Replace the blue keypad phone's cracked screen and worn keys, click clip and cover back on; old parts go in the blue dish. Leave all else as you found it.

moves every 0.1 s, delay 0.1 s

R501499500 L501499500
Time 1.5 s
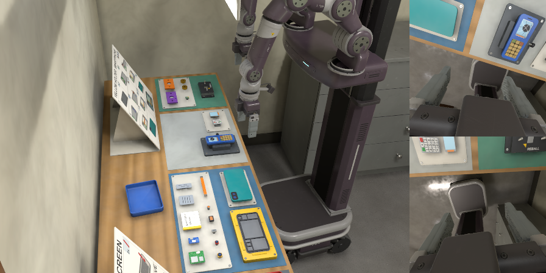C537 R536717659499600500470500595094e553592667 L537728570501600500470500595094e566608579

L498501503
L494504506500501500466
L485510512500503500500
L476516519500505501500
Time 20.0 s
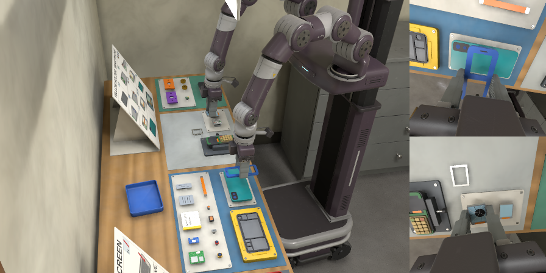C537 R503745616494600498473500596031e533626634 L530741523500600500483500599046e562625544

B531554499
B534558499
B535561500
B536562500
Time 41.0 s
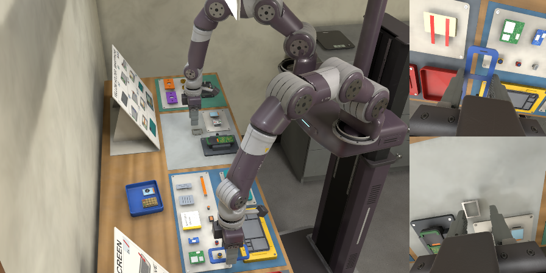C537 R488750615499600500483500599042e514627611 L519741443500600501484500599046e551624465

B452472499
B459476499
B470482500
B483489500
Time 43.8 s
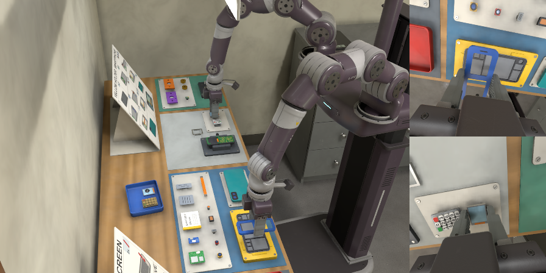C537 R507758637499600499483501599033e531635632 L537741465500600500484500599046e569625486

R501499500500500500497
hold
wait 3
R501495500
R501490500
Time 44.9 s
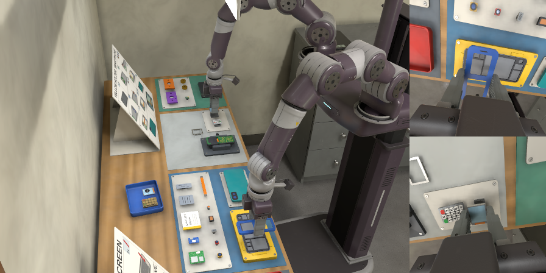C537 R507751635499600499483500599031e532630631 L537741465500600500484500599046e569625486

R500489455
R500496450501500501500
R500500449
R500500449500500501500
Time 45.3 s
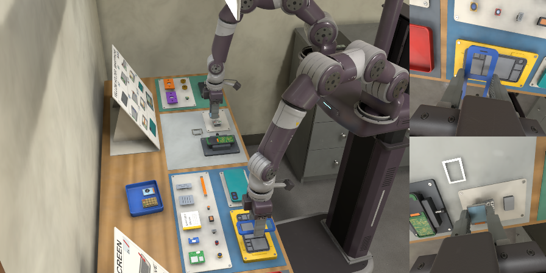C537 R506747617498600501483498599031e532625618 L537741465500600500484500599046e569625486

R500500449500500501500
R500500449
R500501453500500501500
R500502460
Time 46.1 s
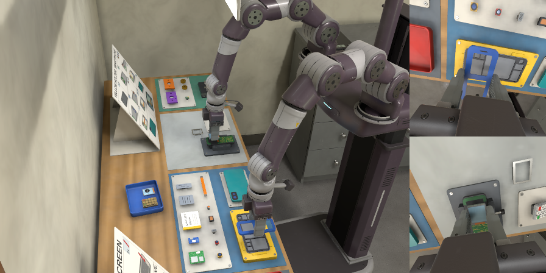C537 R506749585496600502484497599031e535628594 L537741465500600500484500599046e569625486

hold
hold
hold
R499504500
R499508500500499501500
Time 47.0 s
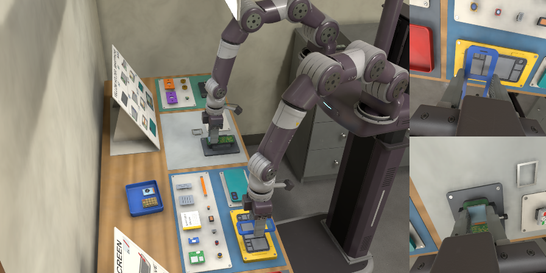C537 R505753585495600502483497598031e534631593 L537741465500600500484500599046e569625486

R503500500
R502500500499500499500
R502500500498500498500
R502500500497500497500
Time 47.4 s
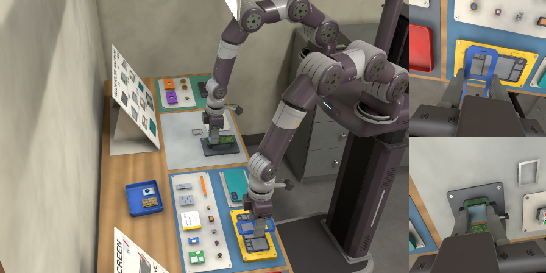C537 R506753585496600501483499598031e534631593 L537741465500600500484500599046e569625486

R501501500
R501501501500500499500
hold
hold
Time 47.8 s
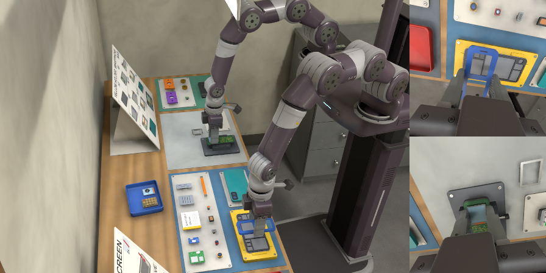C537 R506753585498600498483502599031e533632594 L537741465500600500484500599046e569625486

hold
hold
R501500500500500500510
hold
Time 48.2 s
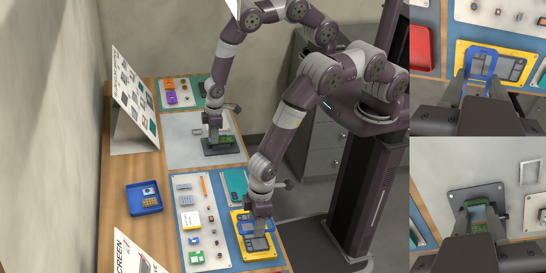C537 R506753585499600499483501599033e533632594 L537741465500600500484500599046e569625486

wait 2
R500497501
R501492501
R501488505499496501500
R501488511497488501500
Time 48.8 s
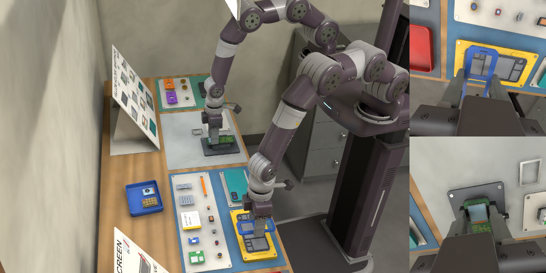C537 R506752585499600499483501599041e533631594 L537741465500600500484500599046e569625486

R501490519496480502506
R503495525495473503500
R503498529495469504500
R503500529495468504500
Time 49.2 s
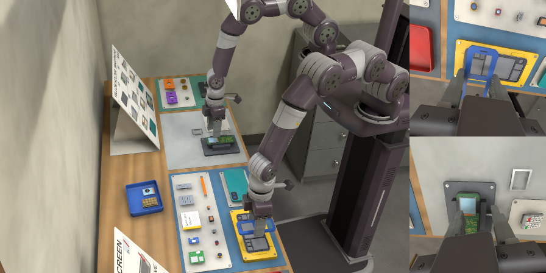C537 R506748592497600493458505591047e534627602 L537741465500600500484500599046e569625486

R504499529494468504500
R504499529494467504500
R504499529495467505500
R504500529495467505500
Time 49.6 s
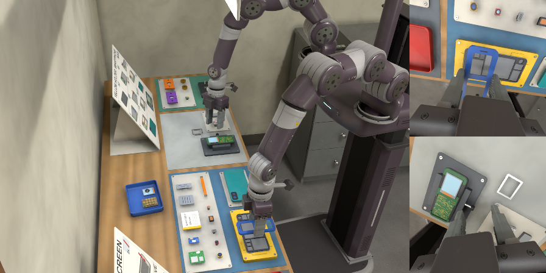C537 R507748604496599483422508562047e538628615 L537741465500600500484500599046e569625486

R505500529495468504500
R505499529495468504500
R505501527495469504500
R504503525495472504500
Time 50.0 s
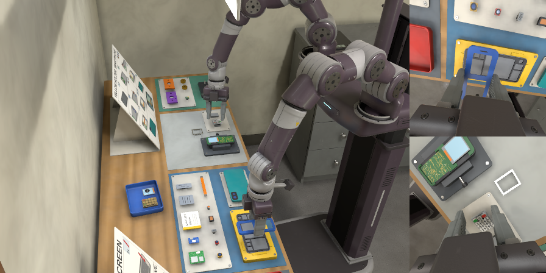C537 R508748616500597475402505520047e541631626 L537741465500600500484500599046e569625486

R504506519497479503500
R503509511499488501500
R502509504500495500500
hold
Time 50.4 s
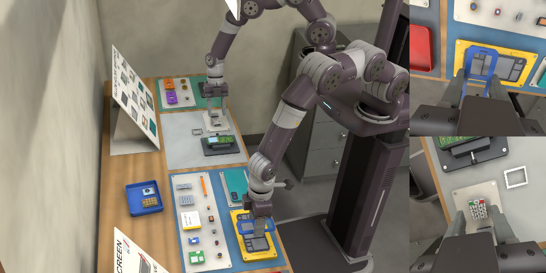C537 R510751624505596471401501489047e541636632 L537741465500600500484500599046e569625486

R500500500500500501500
hold
hold
hold
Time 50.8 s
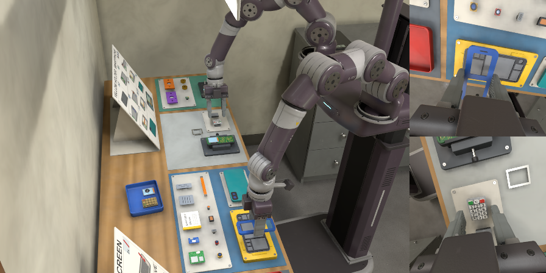C537 R510752624505596471401501487047e541637633 L537741465500600500484500599046e569625486

R501504500
R501509500
R501511499501500501500
R501511499501500501497
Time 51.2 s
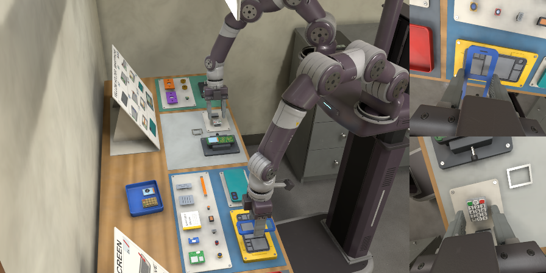C537 R510755624505596471401501487047e540639633 L537741465500600500484500599046e569625486

R501508498
R502506498500500500496
hold
hold
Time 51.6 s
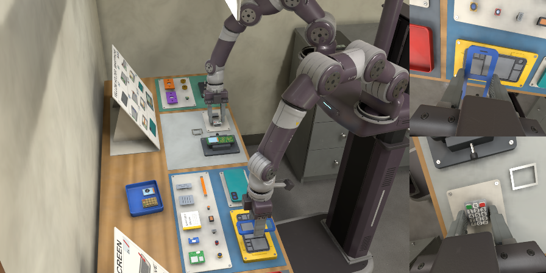C537 R510758624504596472401501487042e540642632 L537741465500600500484500599046e569625486

R501499500500500500497
R501499500500500500497
R501499500500500500497
hold
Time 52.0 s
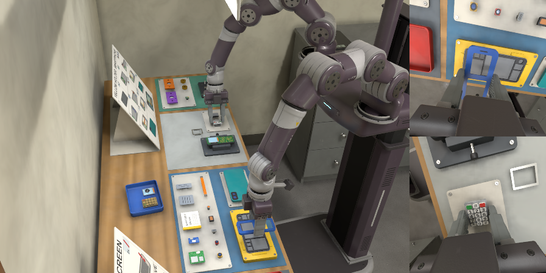C537 R510758624504596472401501487036e540642632 L537741465500600500484500599046e569625486

R501499500500500500497
hold
R501499500500500500497
R501499500500500500497
R501499500500500500497
R501499500500500500497
R501499500500500500497
R501499500500500501497
R501500500500500501497
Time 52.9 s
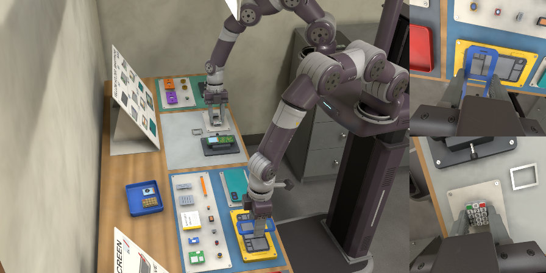C537 R510758624504596472401501487036e540642632 L537741465500600500484500599046e569625486

R500497501500500500497
R500493502
R501485501
R501475499500502500497
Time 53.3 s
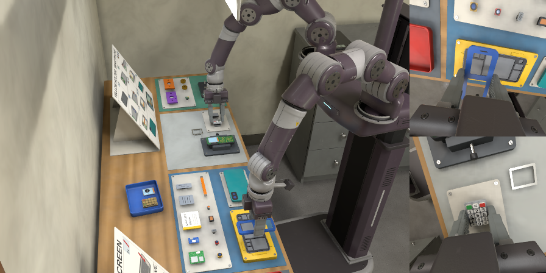C537 R509757624504596472401501487036e540641632 L537741465500600500484500599046e569625486

R502473492501510499497
R505480482504521498497
R506490474505530497497
R507496471506533496497
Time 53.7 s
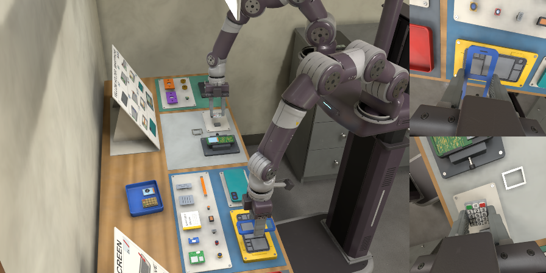C537 R510748620501597474400502502036e542632629 L537741465500600500484500599046e569625486

R507499472505534496497
R507499472505534497497
R507499472506534497497
R507499472506534497497
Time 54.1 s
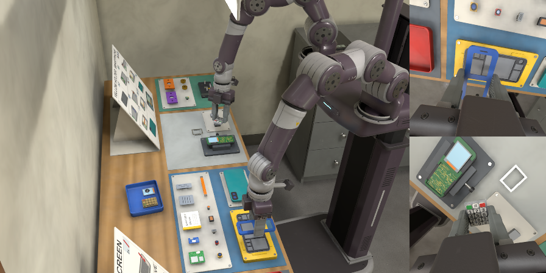C537 R513747608495598483413504549036e543627618 L537741465500600500484500599046e569625486

R508499472505535497497
R508499473505535497497
R506499477505530497500
R505500484503520498500
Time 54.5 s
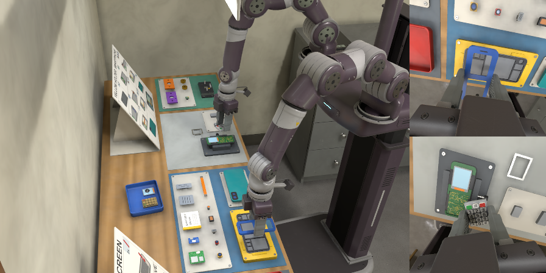C537 R516747596493600494448502585036e537623604 L537741465500600500484500599046e569625486

R502499489502514499500
R501498491501512500497
R503499491501511499497
R502502492501510500497
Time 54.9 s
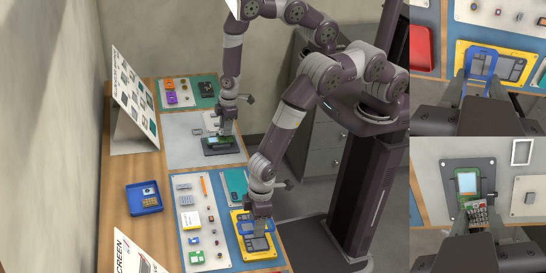C537 R517748590495600499471499596036e532622595 L537741465500600500484500599046e569625486

R503507494502509499497
R502507496502506499497
R501503498501502499497
hold
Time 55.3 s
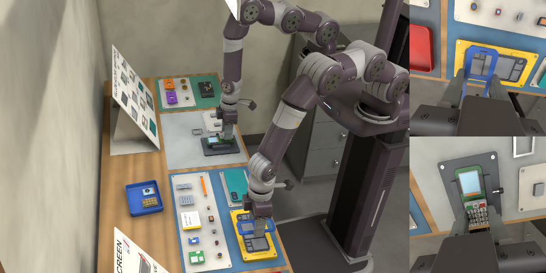C537 R519750588496600502483498599036e531624590 L537741465500600500484500599046e569625486

hold
hold
hold
hold
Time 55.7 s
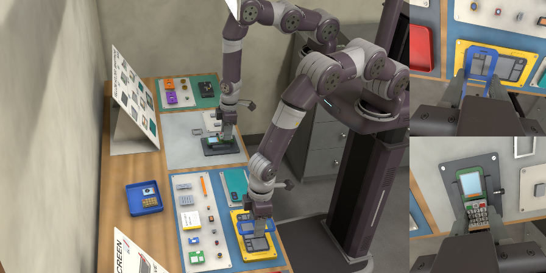C537 R518750587496600502483498598036e530624590 L538741465500600500484500599046e569625486

R502499501
hold
hold
R502500502
hold
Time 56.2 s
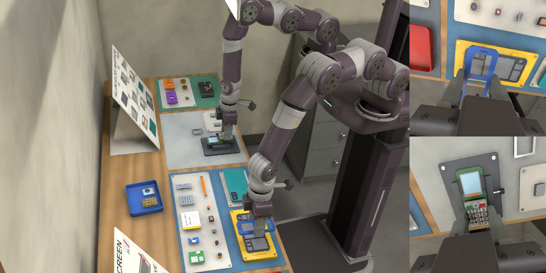C537 R518750587496600502483498598036e530624590 L537741465500600500484500599046e569625486

R502501501
R502505500
R502508501
R502507501
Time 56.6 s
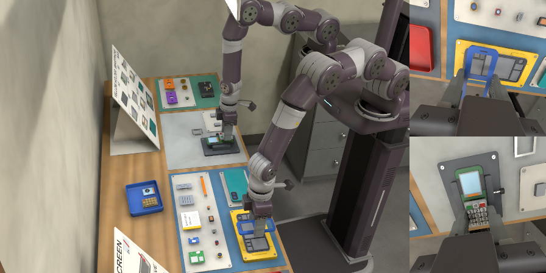C537 R518751587496600502483497598036e530625590 L537741465500600500484500599046e569624486

R502505501500500500500
R502502500
hold
R503501500
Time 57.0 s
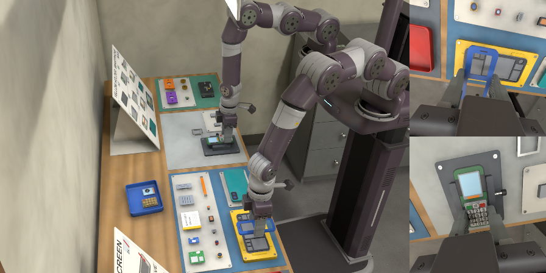C537 R518753587496600502483497598036e529627589 L537741465500600500484500599046e569624486

R504501500499500499500
R504501500498500498500
R503502501497500497500
hold
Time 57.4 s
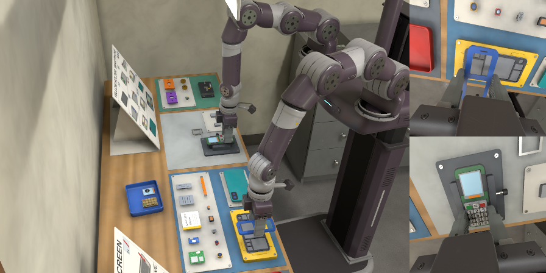C537 R519753587497600501483499599036e529627590 L537741465500600500484500599046e569625486

R502502502
hold
hold
hold
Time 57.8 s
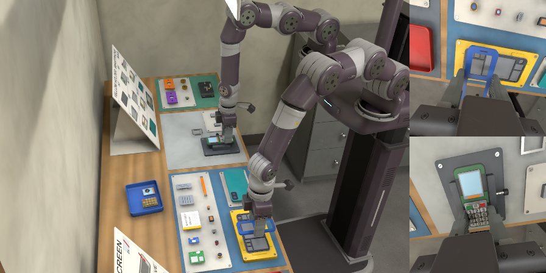C537 R519754587499600499483500599036e529627591 L537741465500600500484500599046e569625486

R501500501500500500510
hold
R501500501
hold
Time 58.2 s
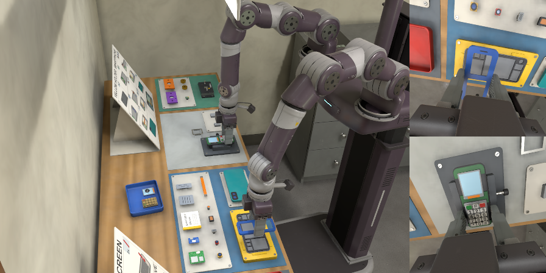C537 R519754587499600499483500599046e529627591 L537741465500600500484500599046e569625486

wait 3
R501499501
R501495501
R501491501
R493488507
R483487514
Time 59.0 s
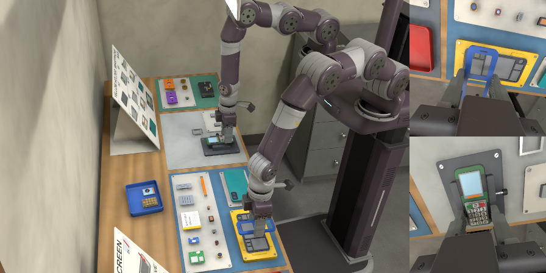C537 R518752587499600499483501599046e529626591 L537741465500600500484500599046e569624486

R471491522
R464498528e496508527 Le503505502
R459501531e498513527
R456500537
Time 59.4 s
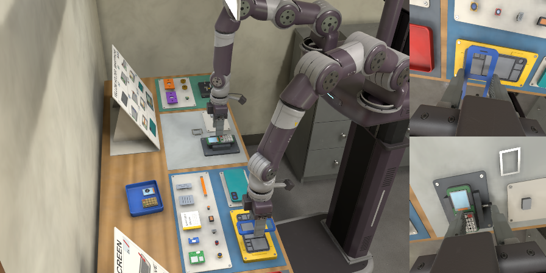C537 R508749593498600496483504598046e525624599 L537741465500600500484500599046e568624485

R459501533502501501500
R469509523
R482513514
R492512506
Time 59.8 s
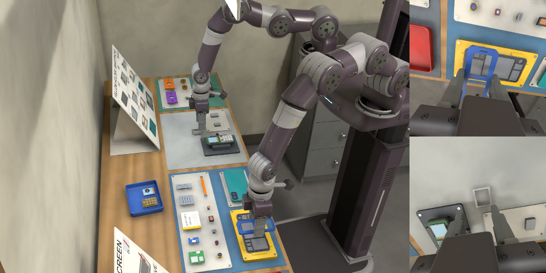C537 R491752607499600499484501599046e523633611 L537741465500600500484500599046e569625486

R499508501
hold
hold
hold
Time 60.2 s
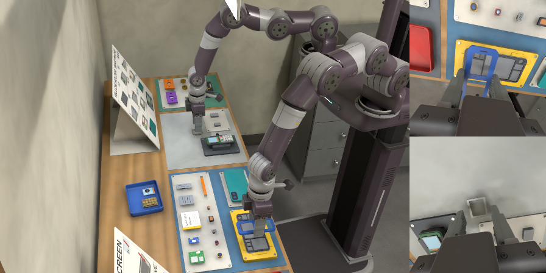C537 R490755608499600500484500599046e523635611 L537741465500600500484500599046e569625486

hold
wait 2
R500499499
hold
hold
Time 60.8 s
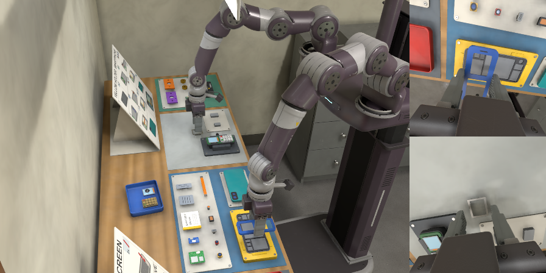C537 R489754608499600500483500599046e523635611 L537741465500600500484500599046e569625486

hold
R501504501
R502509501500499500500
R502511501
R501510501500500500495
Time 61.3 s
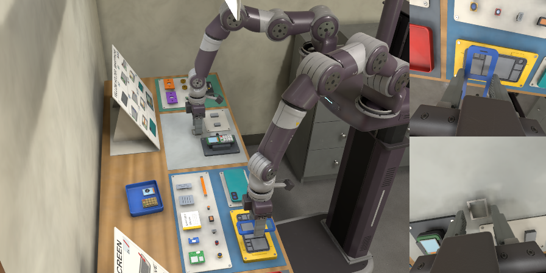C537 R490757608499600500483500598046e522637611 L537741465500600500484500599046e569625486

R501509501
R501506501
hold
R501500500
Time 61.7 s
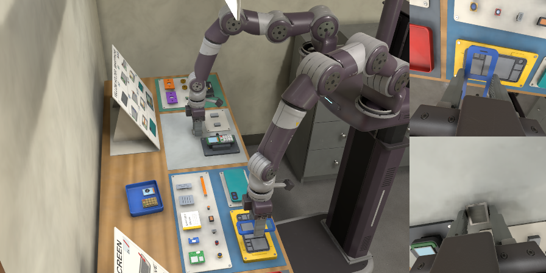C537 R490761608499600500483500599041e522641611 L537741465500600500484500599046e569625486

R501499500500500500460
hold
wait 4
R501495500
R501490500
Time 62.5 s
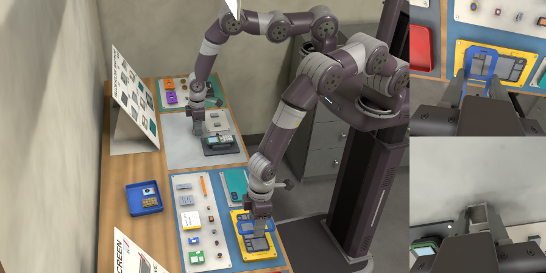C537 R490761608499600500483500599035e522641611 L537741465500600500484500599046e569625486

R501482500
R502475499
R509473489501500500500
R517475477502500500500
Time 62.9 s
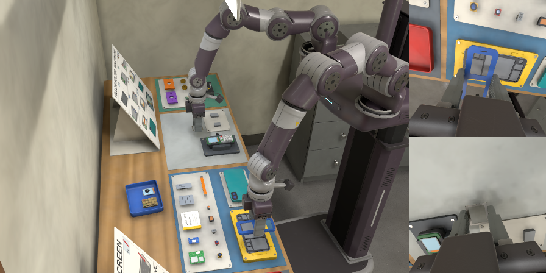C537 R490754608499600500483500599035e523635611 L537741465500600500484500599046e569625486

R524484466504500500500
R528493460504500500500
R527499461504500501500
R524501467503500501500
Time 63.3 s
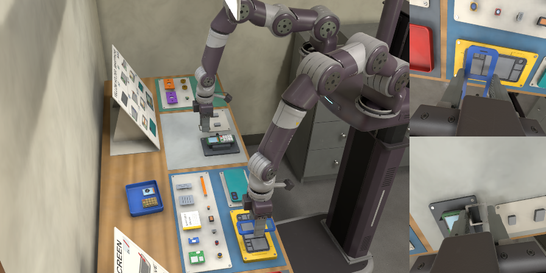C537 R499747595498600504483495598035e526626599 L537741465500600500484500599046e569625486

R517504478502500500500
R511506488
R505505496500500500500
hold
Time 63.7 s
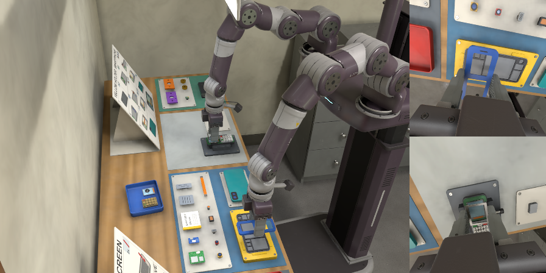C537 R506749584498600508483492598035e529626589 L537741465500600500484500599046e569625486

hold
hold
hold
R500502501
R500505501
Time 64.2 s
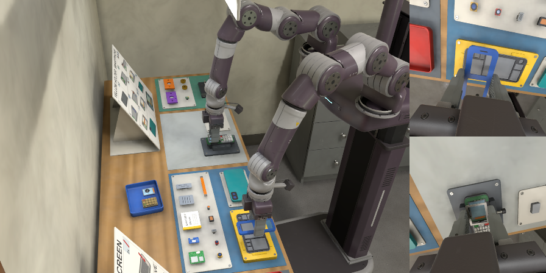C537 R506750584498600508483492598035e529627588 L537741465500600500484500599046e569625486

R501505501
R501503501
R501501502
R501500503
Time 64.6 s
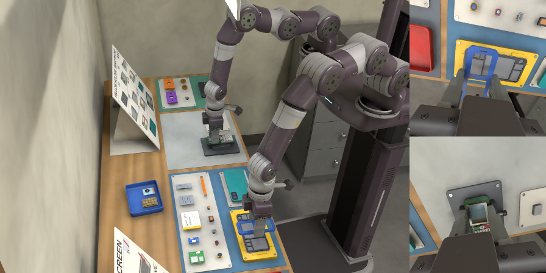C537 R506752584498600508483492598035e529629588 L537741465500600500484500599046e569625486

R500500503
R500500502498501499500
R502501501495501498500
R501501501493500499500
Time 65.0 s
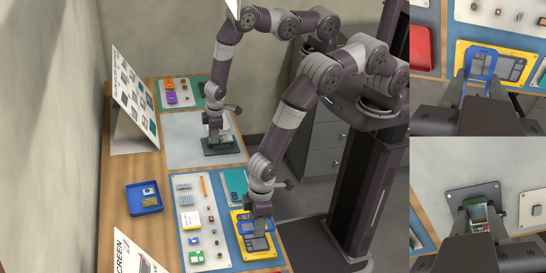C537 R506752585499600506484494598035e528629590 L537741465500600500484500599046e569625486

R501501500494499500500
R501501500
hold
hold
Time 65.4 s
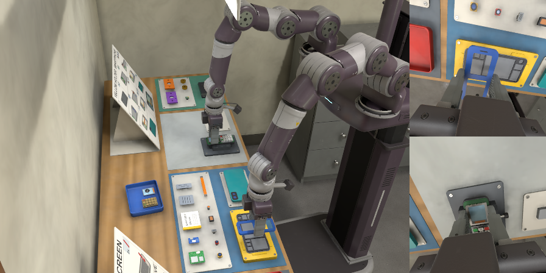C537 R506753585499600500483500599035e527629592 L537741465500600500484500599046e569625486

hold
R501500501500500500510
R501500501500500500506
hold
hold
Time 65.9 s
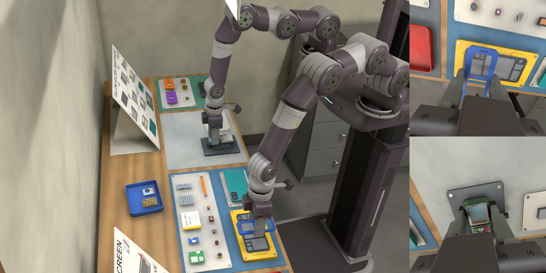C537 R506753585499600500483500599041e527629592 L537741465500600500484500599046e569625486

R501497500
R500494500
R500493500
hold
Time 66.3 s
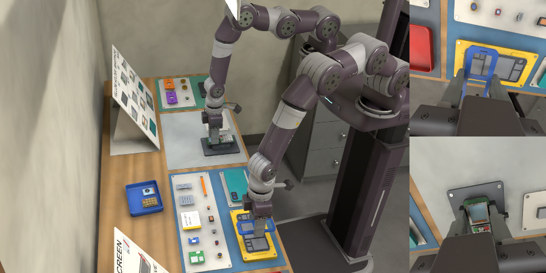C537 R506752585499600500483500599041e527629592 L537741465500600500484500599046e569625486

R501498501
R501499501500500500485
hold
hold
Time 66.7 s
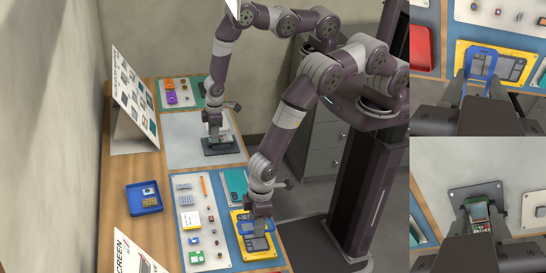C537 R506751585499600500483500599040e528628592 L537741465500600500484500599046e569625486

hold
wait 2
R501501501
R501503501
R501504501
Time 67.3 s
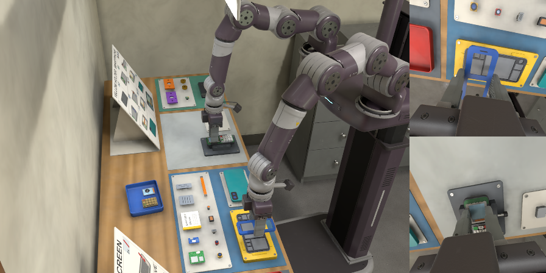C537 R506752585499600500483500599026e528628592 L537741465500600500484500599046e569625486

R500504500
R501505500
R501508500
R501510501
